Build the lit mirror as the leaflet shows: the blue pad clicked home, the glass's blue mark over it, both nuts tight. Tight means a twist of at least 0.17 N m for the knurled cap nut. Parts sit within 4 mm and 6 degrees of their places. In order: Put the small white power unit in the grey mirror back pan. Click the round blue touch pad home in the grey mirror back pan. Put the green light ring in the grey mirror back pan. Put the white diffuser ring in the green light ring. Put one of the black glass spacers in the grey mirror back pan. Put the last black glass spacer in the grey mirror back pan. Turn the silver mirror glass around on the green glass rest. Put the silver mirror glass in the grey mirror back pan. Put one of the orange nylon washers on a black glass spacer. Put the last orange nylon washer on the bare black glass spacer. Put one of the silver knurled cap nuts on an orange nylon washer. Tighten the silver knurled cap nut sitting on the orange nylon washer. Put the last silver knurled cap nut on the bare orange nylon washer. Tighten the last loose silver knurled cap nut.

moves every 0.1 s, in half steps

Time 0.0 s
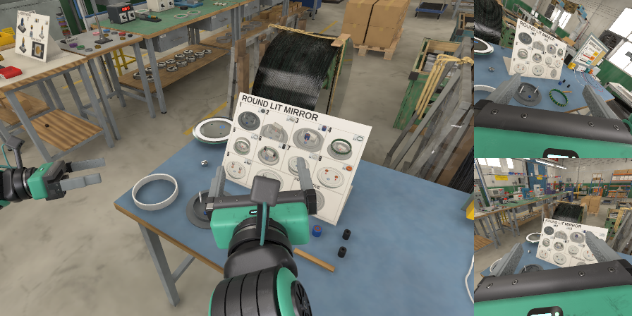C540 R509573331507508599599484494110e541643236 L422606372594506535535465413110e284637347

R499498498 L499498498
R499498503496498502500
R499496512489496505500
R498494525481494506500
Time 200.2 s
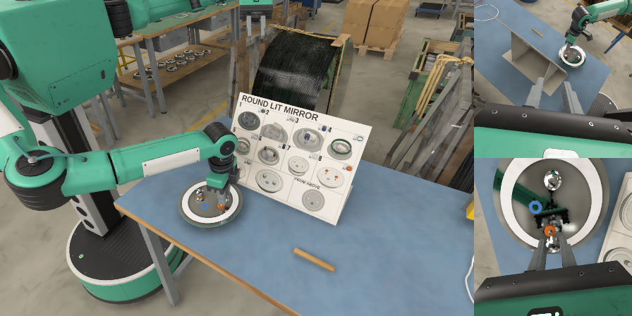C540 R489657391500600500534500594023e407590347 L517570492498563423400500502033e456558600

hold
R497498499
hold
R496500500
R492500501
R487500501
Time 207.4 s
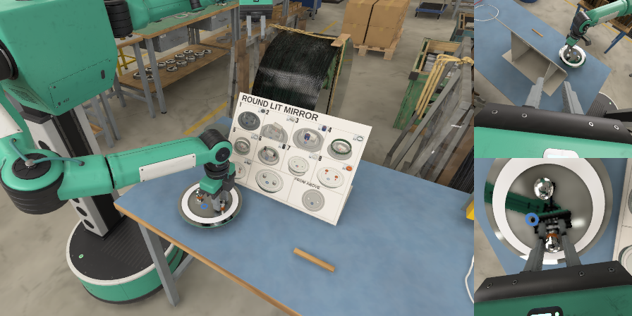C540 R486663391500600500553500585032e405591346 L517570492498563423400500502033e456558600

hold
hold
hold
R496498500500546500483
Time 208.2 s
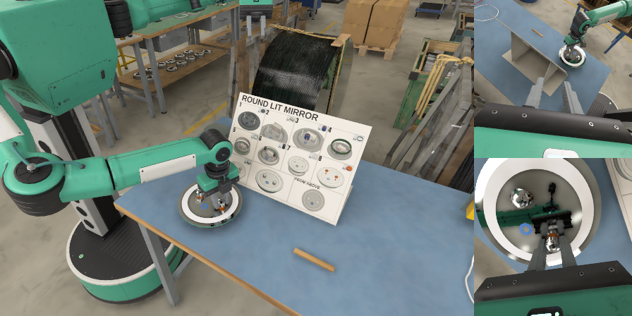C540 R486663391500600500588500548023e404594347 L517570492498563423400500503033e456558600

R497498499503616501500
R497498499503616501500
R497498499500616500500
R496498500500616500500e497528512
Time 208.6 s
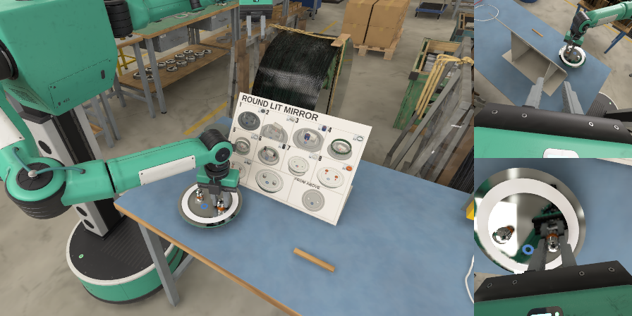C540 R486663391500600500594500467023e403598348 L517570492498563423400500502033e456558600

R496498500502614499500
R496498500503614501500
R496498500503616501500
R496498500501616502500
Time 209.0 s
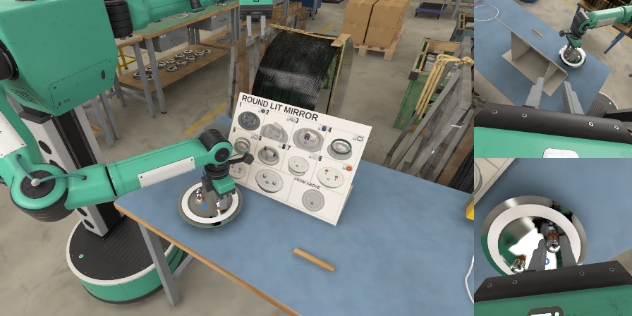C540 R486663391500600500540500408023e402603350 L517570492498563423400500503033e456558600

R496500500501616502500
R496500500501616502500
R496500500503614501500e496530521
R496500500503614501500
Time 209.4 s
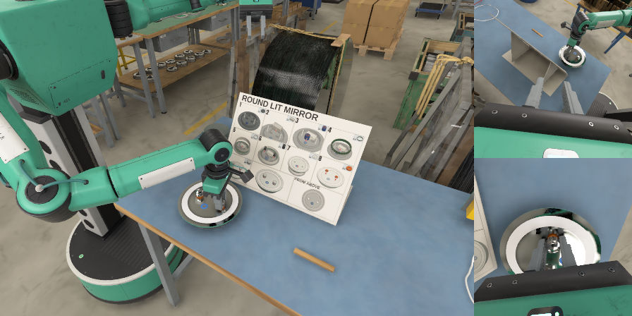C540 R486663391500600499468499405023e401608352 L517569492498563423400500503033e456558600

R496500500503616501500
R496500500500616500500
R496500500500616500500
R496500500503614501500e495534528
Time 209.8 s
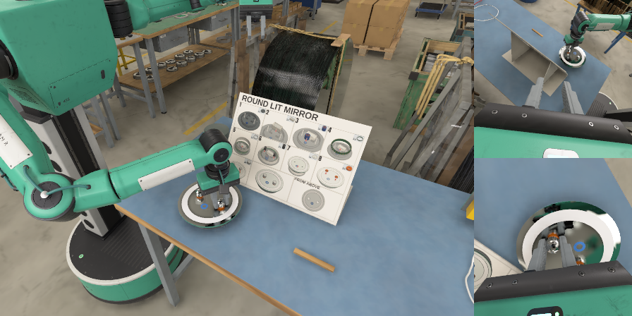C540 R486663391500600499405500469023e400614356 L517570492498563423400500502033e456558600

R496500500503614501500
R496500500501616502500
R496500500500600500515
R496500500500524500509
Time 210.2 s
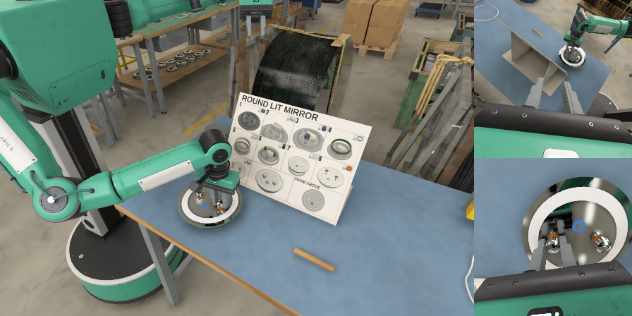C540 R486663391500600500411500546031e398620362 L517570492498563423400500503033e456558600

R496500500500440500500
R499496498500394500500
R500498500500384500500
R499496498500384500500
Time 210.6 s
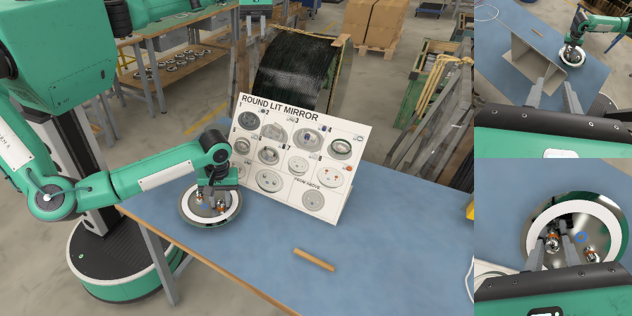C540 R486663391500600500401500489032e399615357 L517570491498563423400500503033e456558600

R497498499500384500500e508474483
R496498502499384498500
R496498502499384498500
R497496499500386500500
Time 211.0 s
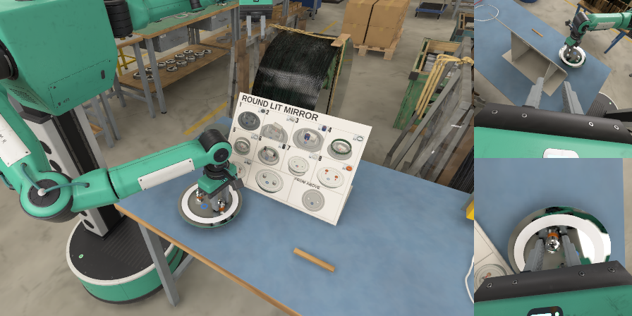C540 R486663391500600499442499419032e400610353 L517570492498563423400500503033e456558600

R499496498500386500500
R499498498502384499500
R497498499500384500500
R497498499499386498500
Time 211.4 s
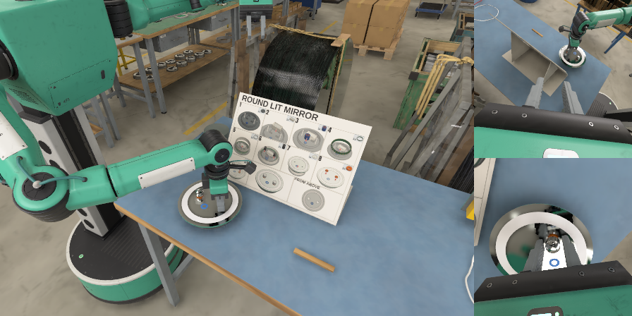C540 R486663391500600500510500401032e402603350 L517570492498563423400500502033e456558600

R496498502499386498500
R498496501500384500500e507482497
R498496501500384500500
R498498501500384500500
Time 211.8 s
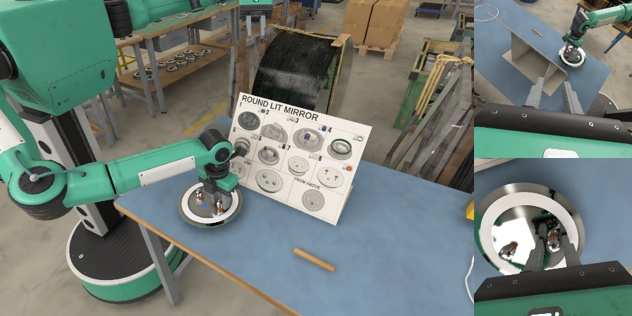C540 R486663391500600500580500440032e403599348 L517569492498563423400500502033e456558600

R497498499500386500500
R497498499500386500500
R497498499499384498500
R497498499499384498500
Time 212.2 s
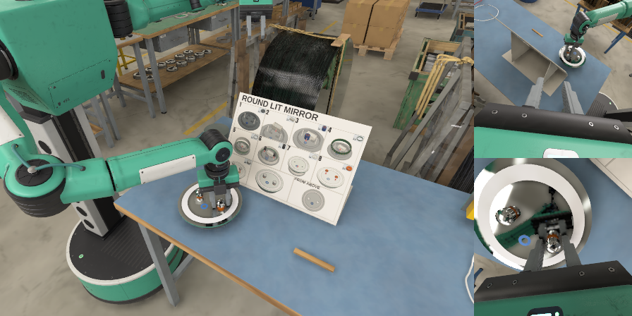C540 R486663391500600500596500529032e404594347 L517570492498563423400500502033e456558600

R497496499500386500500
R497498499500386500500
R498498501500392500500
R497498499500430500500
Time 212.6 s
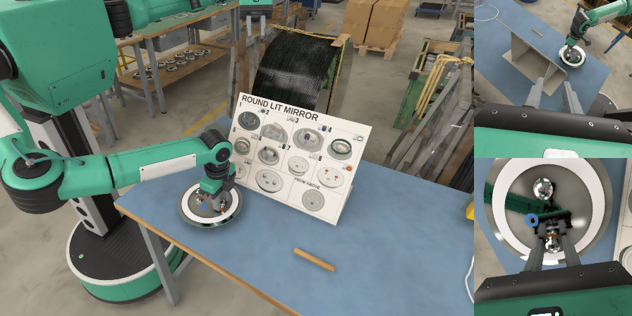C540 R486663391500600500553500585032e405590346 L517570492498563423400500502033e456558600

R497498499500472500500
hold
hold
R497498499500546500483
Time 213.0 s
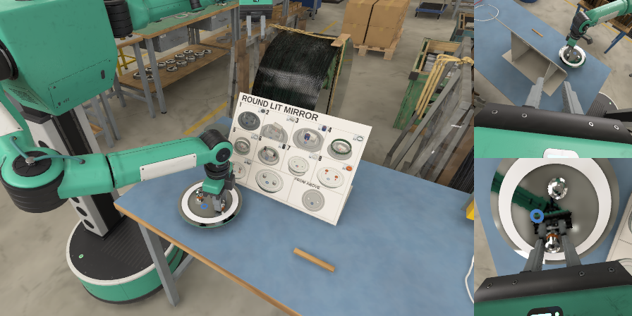C540 R486663391500600500534500594032e406590346 L517570492498563423400500502033e456558600

R497498499500592500500e497522508
R496498502500614500500
R496498502502616499500
R496498502502616499500
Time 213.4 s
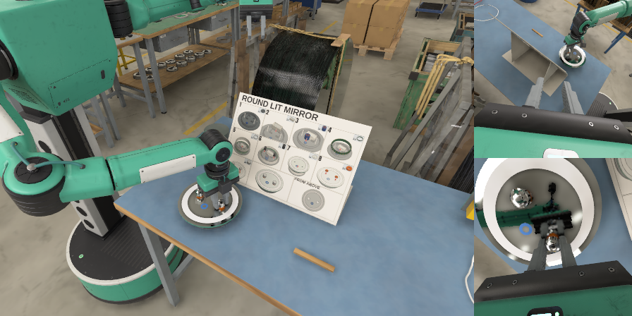C540 R486663391500600500582500557023e404594347 L517570491498563423400500503033e456558600

R496498500503616501490
R496498500503616501500
R496498500502616499500
R496498500500616500500
